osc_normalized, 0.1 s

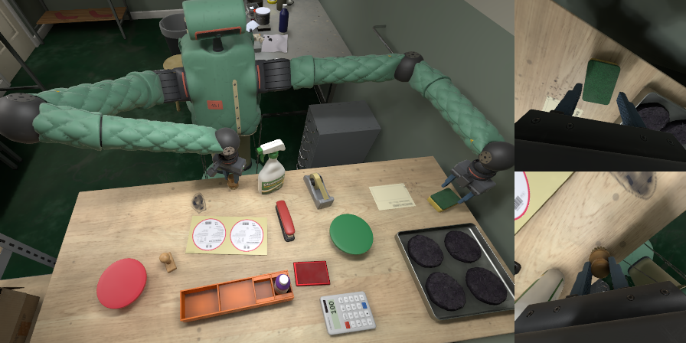R 489 -11 958, 0 0 -100, -56 -83 0, 30. L 697 778 975, 0 0 -100, 97 23 0, 64. Base. Camera 1043 -2 1771, -57 9 -82, 17 99 0

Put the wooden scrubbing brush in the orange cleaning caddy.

[0.002, 0.000, 0.068, 0.000, 0.000, 0.000, 1.00, 0.000, 0.000, 0.000, 0.000, 0.000, 0.000, -0.16, 0.000, 0.000, 0.000]
